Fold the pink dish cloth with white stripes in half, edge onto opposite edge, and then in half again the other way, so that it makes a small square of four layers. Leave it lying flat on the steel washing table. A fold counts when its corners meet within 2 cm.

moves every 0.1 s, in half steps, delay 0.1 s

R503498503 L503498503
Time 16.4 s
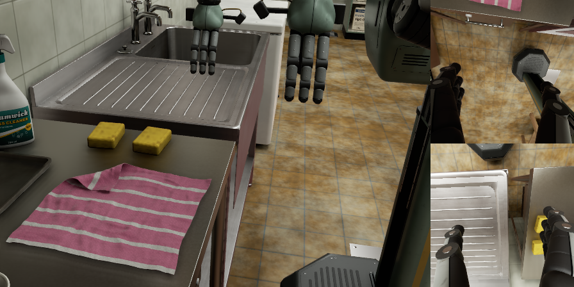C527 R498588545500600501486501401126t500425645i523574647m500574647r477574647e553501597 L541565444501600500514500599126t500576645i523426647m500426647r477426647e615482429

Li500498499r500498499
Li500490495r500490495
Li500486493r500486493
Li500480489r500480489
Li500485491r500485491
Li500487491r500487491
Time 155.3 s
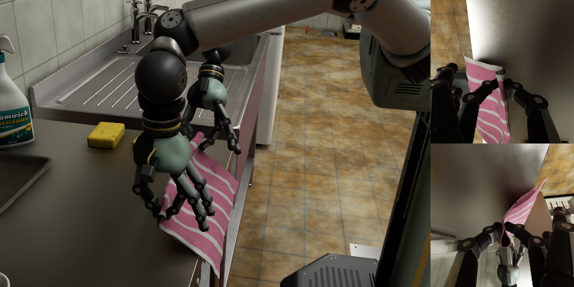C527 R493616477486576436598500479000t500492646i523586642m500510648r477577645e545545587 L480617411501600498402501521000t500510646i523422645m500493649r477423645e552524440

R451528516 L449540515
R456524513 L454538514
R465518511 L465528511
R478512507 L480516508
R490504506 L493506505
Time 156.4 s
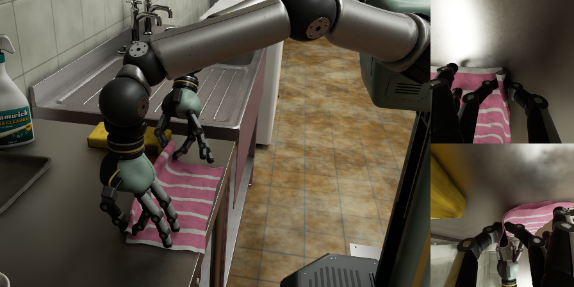C527 R481622479486576436598500479000t500492646i523586642m500510648r477577645e546552581 L467627414500600498402500521000t500510646i523422645m500493649r477423645e541535448

hold
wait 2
Rt500511495i500502499m500482492r500503499 L503498503t500488494i500498499m500520490r500497499
Rt500502497i500507495m500493495r500512494 Lt500496496i500489494m500508494r500488493
Rt500491499i500511492m500505499r500518490 Lt500506498i500483490m500494497r500482489
Rt500488499m500509499r500520487 Lt500510499i500481488m500489498
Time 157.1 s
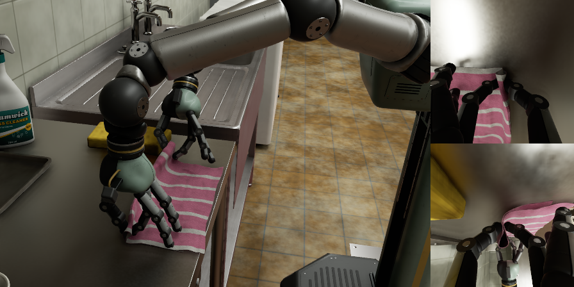C527 R481623479486576436598500479001t500491645i523589640m500510647r477584642e546552581 L467627414500600498402500521000t500510645i523417642m500493648r477416642e541535448

Rt500487500i500509493m500511500r500515489 Lt500511500i500484489m500488499r500487491
Rt500492500m500507500r500507494 Lt500507500m500492500r500491494
Rr500504496 Lt500503500i500495496r500493495
Rt500499500i500504497 Lm500500501
Ri500504497r500504496
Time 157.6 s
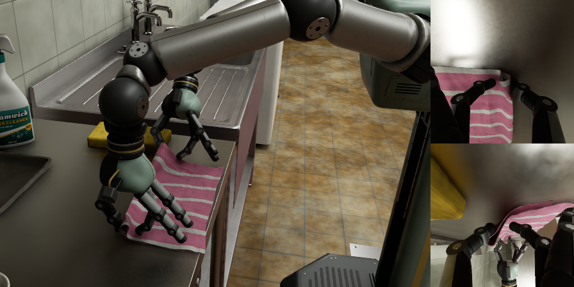C527 R481623479486576436598500479022t500479645i523597634m500519646r477599632e545552581 L467627414500600498402500521021t500520645i523398629m500482646r477398630e541535448

Ri500504497r500503498
Ri500504496
Rr500503497
Lr500499499
Rr500501499
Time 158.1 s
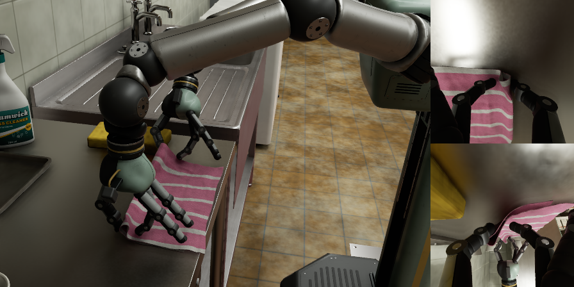C527 R481623479486576436598500479022t500479645i523602630m500519646r477602629e546552581 L467627414500600498402500521020t500520645i523397629m500482647r477398630e541535448

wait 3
Rt500503500m500497500 L504498501t500497500m500504500
Rt500505500m500496500 L504500501t500495500m500506500
hold
Rt500505500m500496500 Lt500495500m500506500
Rt500505500m500496500 Lt500495500m500506500
Rt500505500m500496500 Lt500495500m500506500
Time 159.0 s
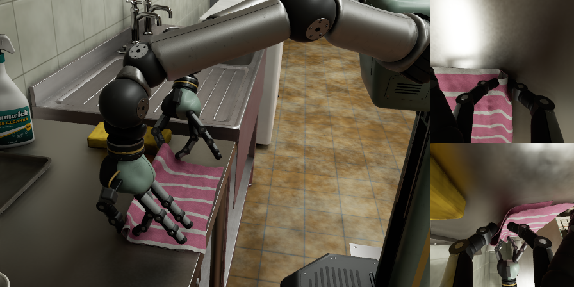C527 R481623479486576436598500479013t500484645i523602629m500515646r477603629e546552581 L467627413500600498402501521008t500515645i523397629m500489647r477399630e540536447

Rt500505500m500496500 Lt500495500m500506499
Rt500505500m500496500 Lt500495500m500506499
Rt500505500m500496500 Lt500495500m500506500
Rt500505500m500496500 Lt500495500
Rt500505500m500495500 Lt500493500m500507499
